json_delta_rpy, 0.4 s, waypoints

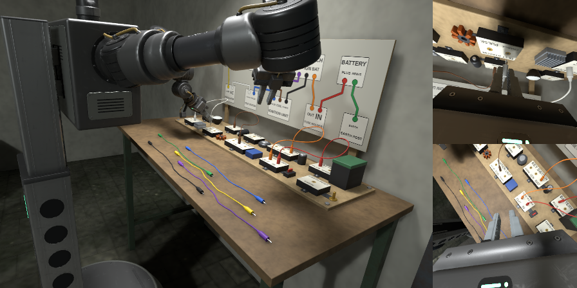R 465 -341 275, 26 46 -85, 87 -49 0, 20. L 603 132 90, 72 -6 -69, 8 100 0, 11. Base. Camera -176 -923 415, 59 74 -33, 80 -60 6

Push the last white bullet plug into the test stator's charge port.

{"right": {"position": {"x": -0.2, "y": 0.1, "z": -0.1}}, "left": {"position": {"x": -0.8, "y": 0.4, "z": -2.7}, "rotation": {"roll": -0.1, "pitch": 0.1, "yaw": 0.0}, "grip": 0.00}}
